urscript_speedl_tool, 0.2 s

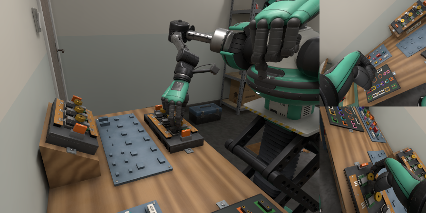R 63 315 638, 0 100 0, -45 0 -89, 18, tips 14 31 124, 24 65 125, 7 62 124, -10 42 56, -22 41 51. L 181 82 356, 0 100 0, 93 0 38, 0, tips 21 -44 81, 17 -48 125, 6 -43 74, -10 -40 66, -22 -38 60. Base. Camera 387, 0 38 93, 100 0 0

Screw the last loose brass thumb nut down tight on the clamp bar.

speedl(in_tool([-0.001, 0.001, -0.004, 0.02, -0.05, 1.83]), a=5) # right
rq_move(248) # right
set_thumb([0.000, 0.000, 0.000]) # right
set_index([0.000, 0.000, 0.000]) # right
set_middle([0.000, 0.000, 0.000]) # right
set_ring([0.002, 0.008, -0.003]) # right
set_little([0.000, 0.000, 0.000]) # right
speedl(in_tool([0.000, 0.000, 0.000, 0.00, 0.00, 0.00]), a=5) # left
rq_move(255) # left
set_thumb([0.000, 0.000, 0.000]) # left
set_index([0.000, 0.000, 0.000]) # left
set_middle([0.000, 0.000, 0.000]) # left
set_ring([0.000, 0.000, 0.000]) # left
set_little([0.000, 0.000, 0.000]) # left
set_base([0.000, 0.000, 0.00])
